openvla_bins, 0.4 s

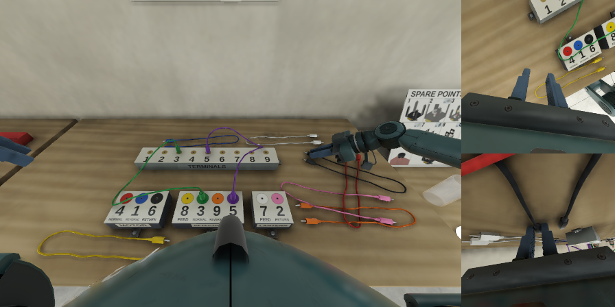R 316 -1 583, -63 25 74, -47 64 -61, 14. L -419 3 307, 22 48 85, 75 47 -46, 30. Base. Head 0 46. Camera 432, 0 -70 -72

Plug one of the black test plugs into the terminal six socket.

130 108 109 128 131 131 0 128 128 128 128 128 128 68 128 128 128 128 128
